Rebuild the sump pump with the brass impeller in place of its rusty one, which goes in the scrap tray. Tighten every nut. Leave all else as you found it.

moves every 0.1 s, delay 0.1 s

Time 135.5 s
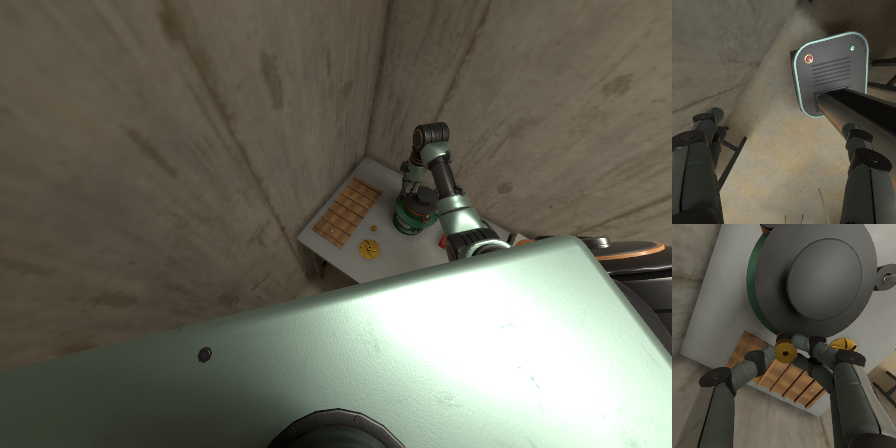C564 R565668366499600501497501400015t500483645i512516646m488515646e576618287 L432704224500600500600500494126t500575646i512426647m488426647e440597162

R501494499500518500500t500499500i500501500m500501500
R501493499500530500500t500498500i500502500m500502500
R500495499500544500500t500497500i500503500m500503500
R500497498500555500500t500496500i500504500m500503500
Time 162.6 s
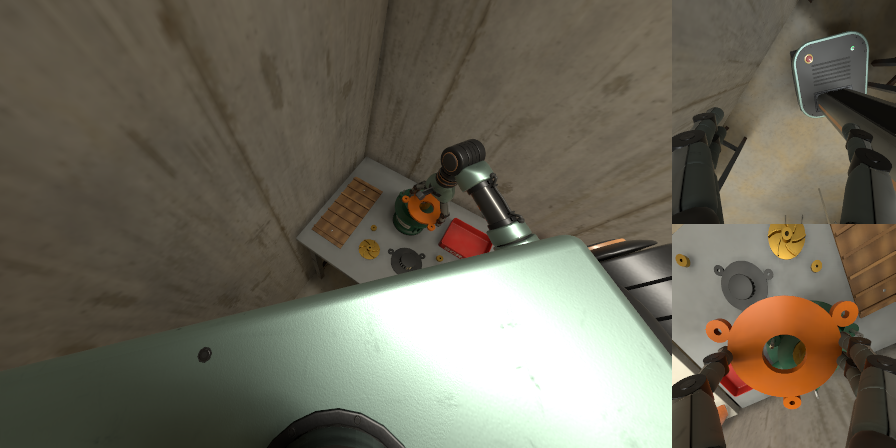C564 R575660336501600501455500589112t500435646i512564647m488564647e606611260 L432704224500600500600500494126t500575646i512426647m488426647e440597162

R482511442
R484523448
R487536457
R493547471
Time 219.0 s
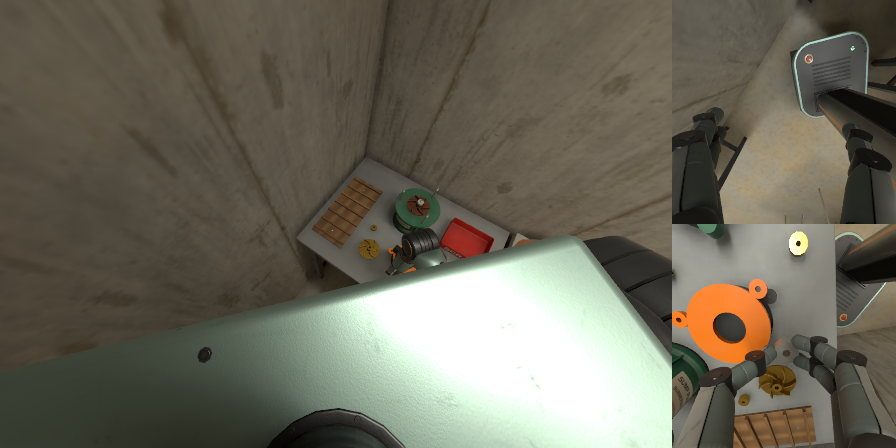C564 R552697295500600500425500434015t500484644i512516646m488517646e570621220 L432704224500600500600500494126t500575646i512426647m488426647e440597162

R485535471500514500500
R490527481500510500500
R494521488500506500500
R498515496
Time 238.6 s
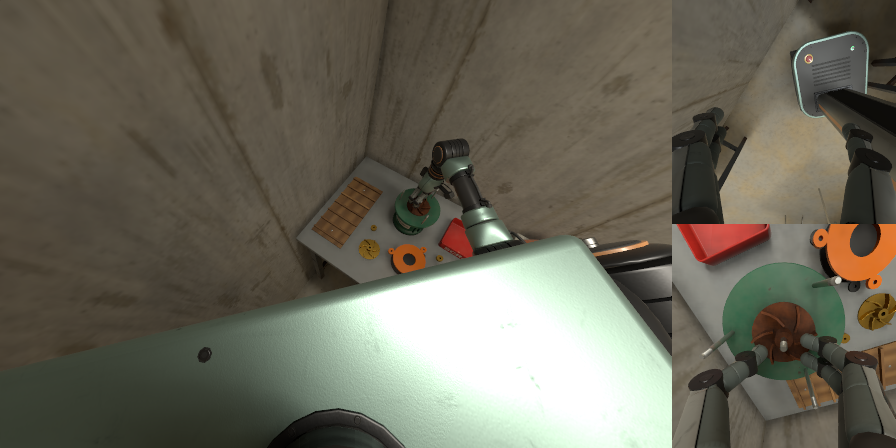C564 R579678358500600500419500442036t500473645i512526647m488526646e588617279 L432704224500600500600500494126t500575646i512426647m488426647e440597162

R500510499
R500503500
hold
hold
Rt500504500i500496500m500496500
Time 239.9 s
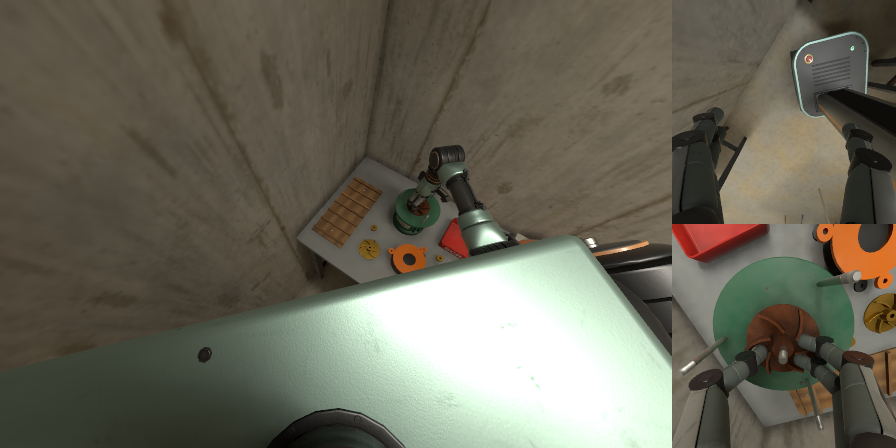C564 R579680358500600501419500442030t500473646i512523646m488518646e587617279 L432704224500600500600500494126t500575646i512426647m488426647e440597162

Rm500496500
Rm500496500
Rm500496500
Rt500508498i500494499m500495499
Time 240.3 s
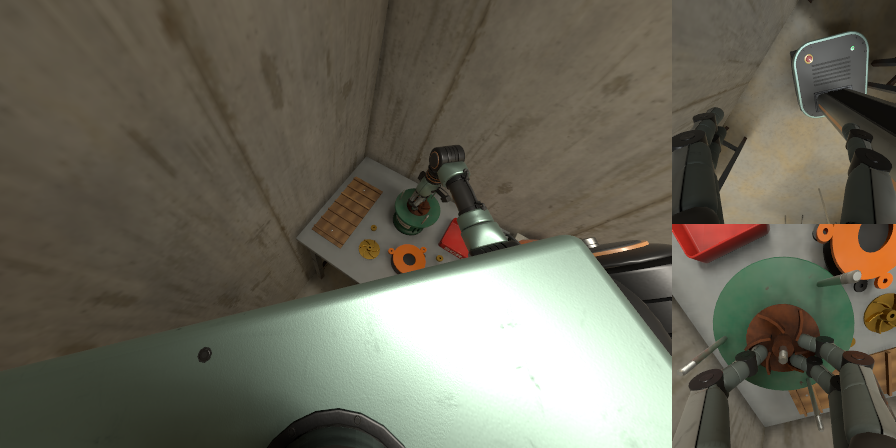C564 R579680358500600501419500442028t500473646i512523646m488513646e587617279 L432704224500600500600500494126t500575646i512426647m488426647e440597162

Rt500525490i500481493m500484492
Rt500539479i500469486m500473484
Rt500532483i500473488m500477487
R499497500t500528487i500476490m500479489
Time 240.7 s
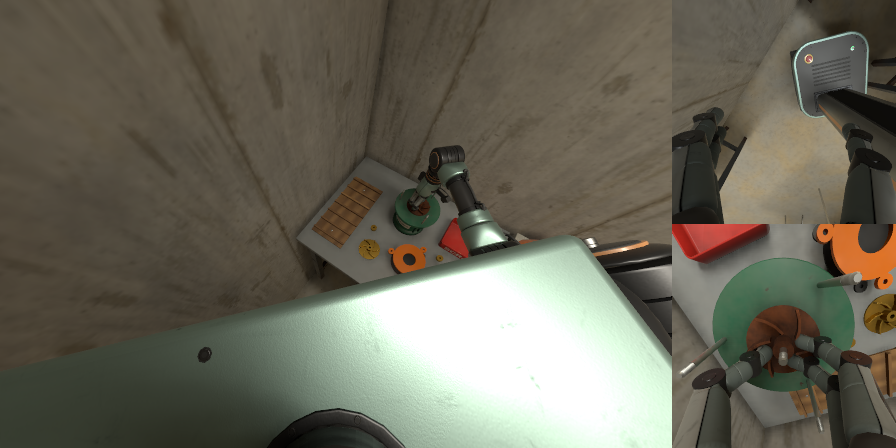C564 R580681358500600500419500442018t500480644i512519645m488510645e587617279 L432704224500600500600500494126t500575646i512426647m488426647e440597162

R499488501t500530484i500473488m500476487
R499477501t500534481i500470486m500473484
R499470501t500537478i500467484m500470482
R498467501
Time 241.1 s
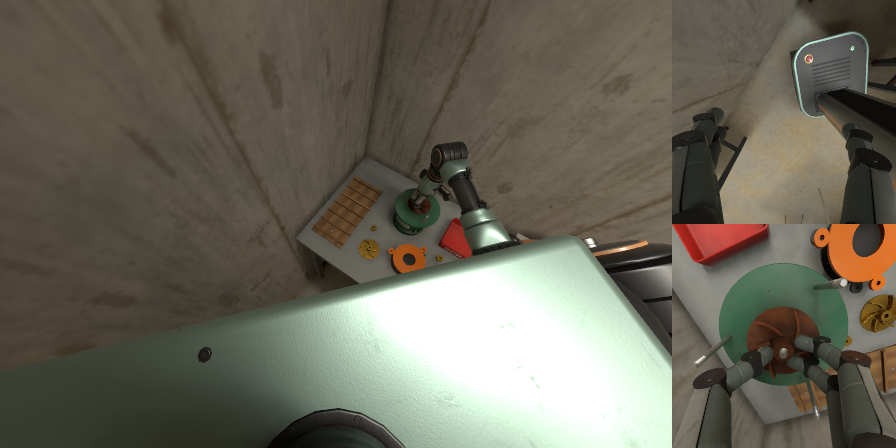C564 R580676357500600500419500442014t500482643i512518645m488509645e588617278 L432704224500600500600500494126t500575646i512426647m488426647e440597162

R498467502t500533480m500470482
R499470501
R506477497
R515483492t500530483i500471485m500473484
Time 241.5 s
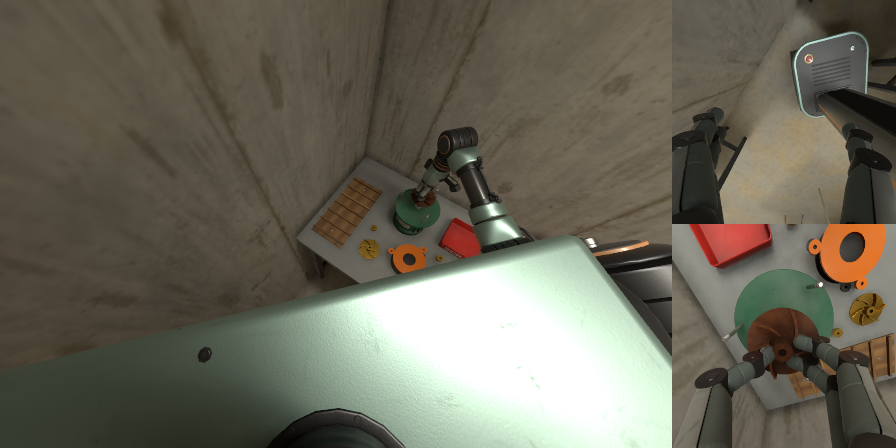C564 R580664358500600501419501442014t500483643i512518646m488509645e592615279 L432704224500600500600500494126t500575646i512426647m488426647e440597162

R528486486t500533480i500468483m500470482
R538487481
R548490476
R553495473
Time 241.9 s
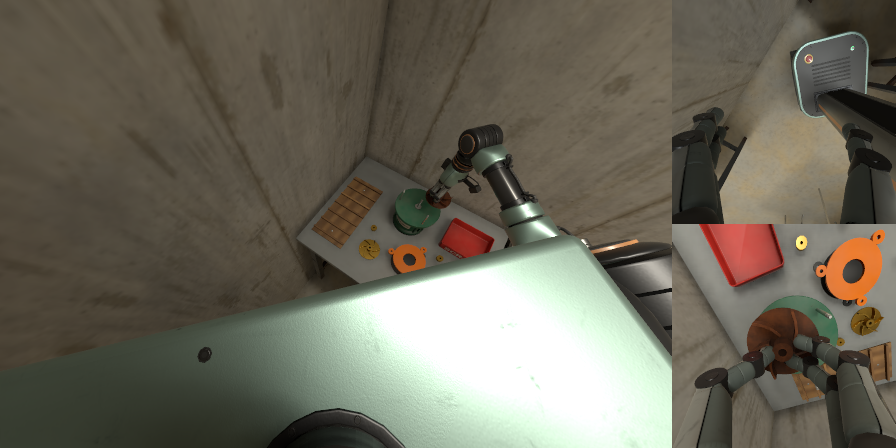C564 R592659352500600501419500442013t500483643i512518645m488509645e606607275 L432704224500600500600500494126t500575646i512426647m488426647e440597162

R554505472
R551516472
R544531476
R536541480
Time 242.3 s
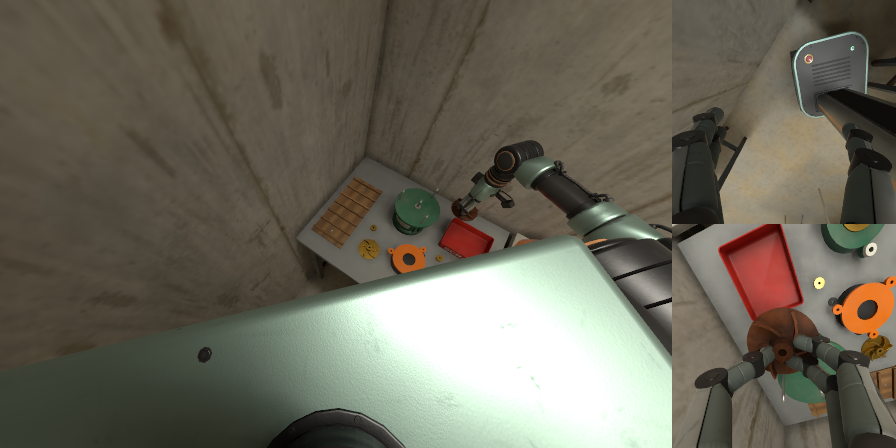C564 R615666340500600501419500442013t500483643i512518645m488509645e627584265 L431704224500600500600500494126t500575646i512426647m488426647e440597162

R529549483
R526550484
R523546486
R521540487
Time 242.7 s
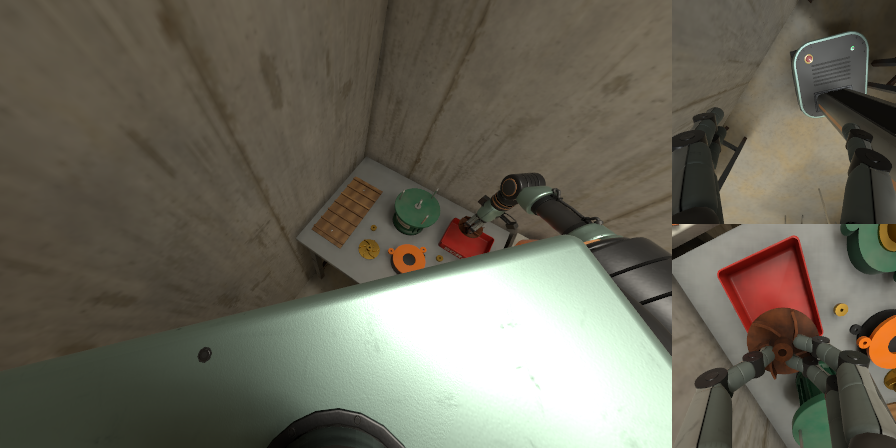C564 R627687333499600501419500442013t500483643i512518645m488509645e621595261 L431704224500600500600500494126t500575646i512426647m488426647e440597162

R517529490
R512519492
R506508496
hold
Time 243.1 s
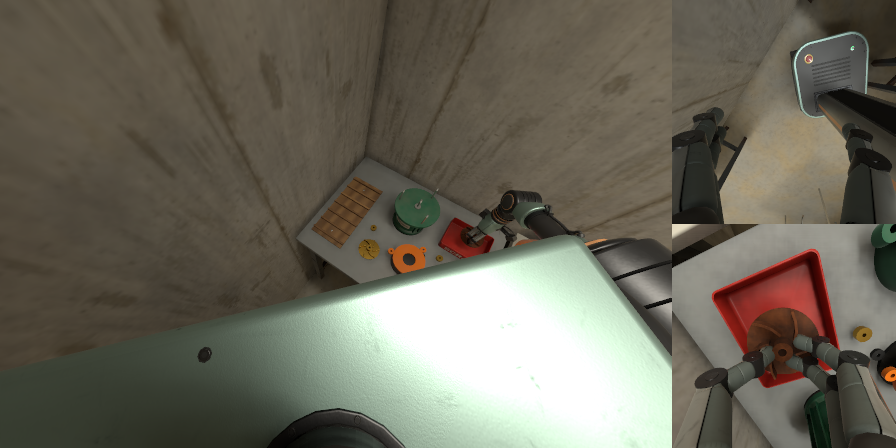C564 R632696330500600501419500442013t500483643i512518645m488509645e617600261 L431704224500600500600500494126t500575646i512426647m488426647e440597162

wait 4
R499497500t500532481i500467482m500470481
hold
hold
hold
R496506499
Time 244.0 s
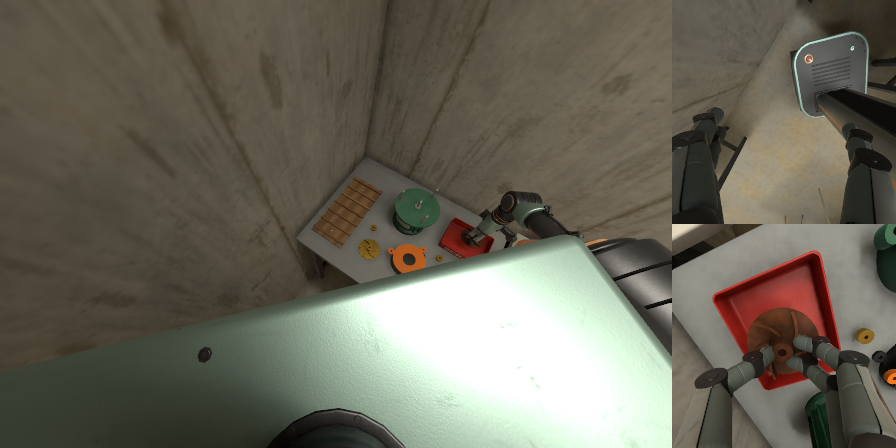C564 R632696330500600501419500442013t500483643i512518645m488509645e618600261 L432704224500600500600500494126t500575646i512426647m488426647e440597162

R495514499
R495520499500501500500
R498519500
R499520500
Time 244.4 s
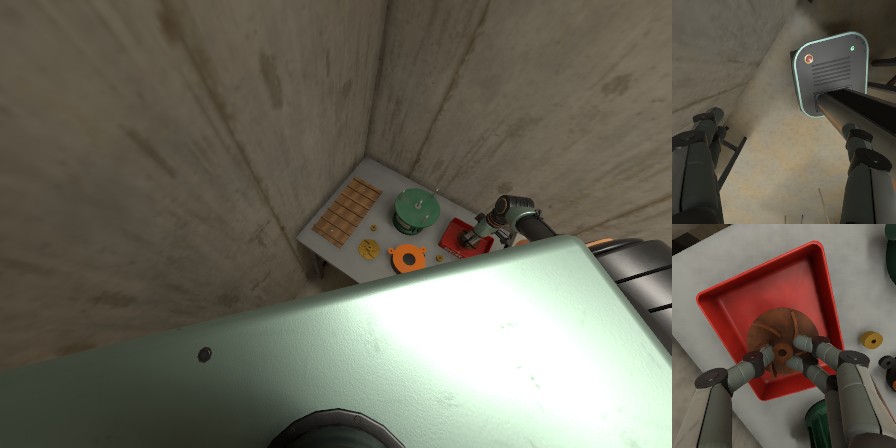C564 R631704330500600501418500443013t500482643i512518645m488509645e612605264 L432704224500600500600500494126t500575646i512426647m488426647e440597162

R499519500
R499515499
R499509499
R500503499
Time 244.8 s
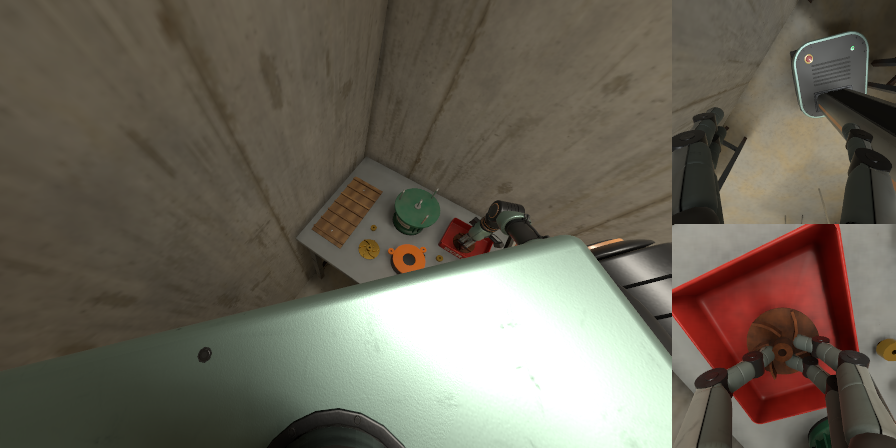C564 R631711330500600501418500442013t500483643i512518645m488509645e607608267 L432704224500600500600500494126t500575646i512426647m488426647e440597162

R499500500
hold
hold
R499500500t500525488i500474488m500476487
Rt500509497i500490497m500491496
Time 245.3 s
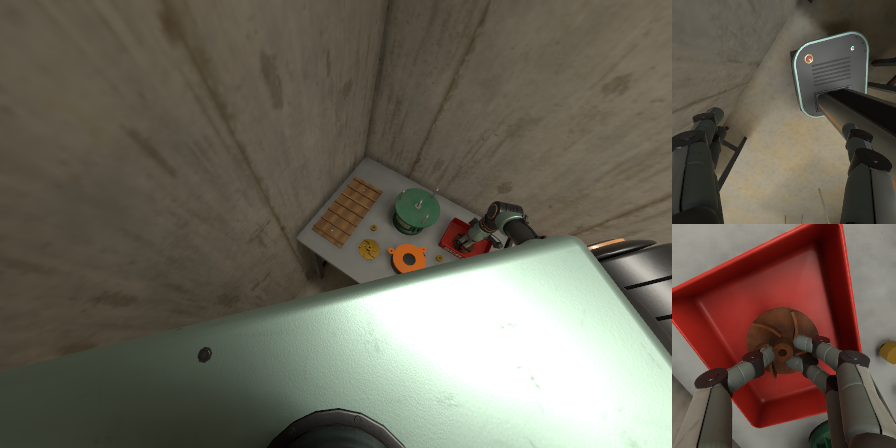C564 R631711330500600501418501443014t500483643i512518646m488509645e607609268 L432704224500600500600500494126t500575646i512426647m488426647e440597162

Rt500499500i500501500m500501500
Rt500498500i500502500m500502500
Rt500497500i500503500m500503500
hold
Ri500502500
Rt500497501
Rm500501500
Rt500496501i500503500
hold
Rt500495501
R500498499
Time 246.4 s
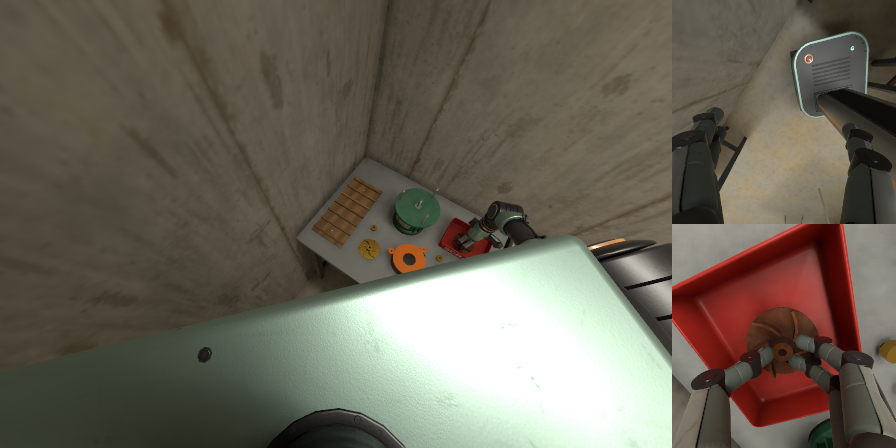C564 R631711330500600501418500442018t500481642i512520645m488512645e607609268 L432704224500600500600500494126t500575646i512426647m488426647e440597162

R500487499t500495502i500503501
R500476500i500504501
R499471499t500498501i500501500m500503500
R496473498t500501501i500500501m500509501
